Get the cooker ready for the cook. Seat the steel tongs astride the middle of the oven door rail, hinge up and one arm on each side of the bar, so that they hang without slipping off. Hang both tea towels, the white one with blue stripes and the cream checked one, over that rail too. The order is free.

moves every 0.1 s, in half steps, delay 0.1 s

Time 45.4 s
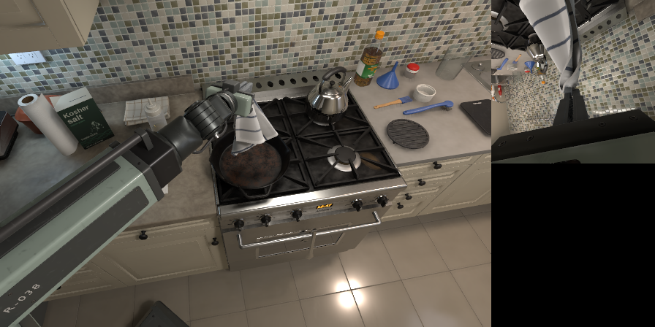C554 R504626407536536586408500538004e462602332

R572502414498510501500
R572502412498510499500
R570502412498510499500
R570504412498510501500
R570504412498510501500
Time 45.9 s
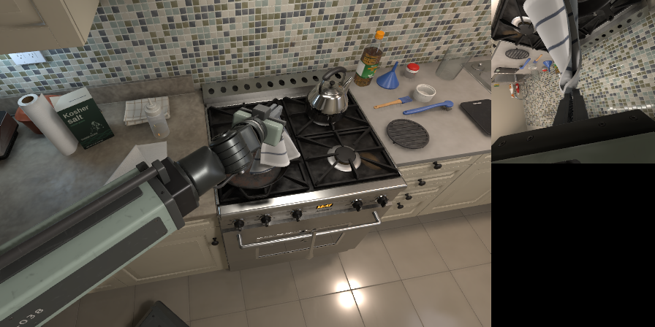C554 R522627383542537583411500546004e473602314

R572504412498510501500
R572506412496510501500
R572508412496510501500
R567506411496510501500
R564506412499510502500
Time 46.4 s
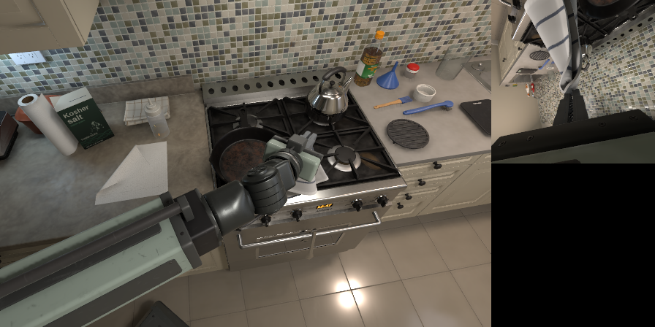C554 R541628360548539578415500552004e485602297

R555504419498508501500
R545504432498508501500
R531504451498506501500
R519502467
R511500482
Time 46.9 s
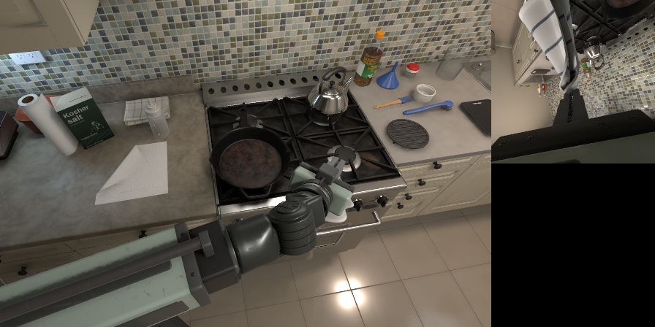C554 R553629342552540575418500557004e494602284

R505500494500502500500
R500500500
R498500501500502500500
hold
hold
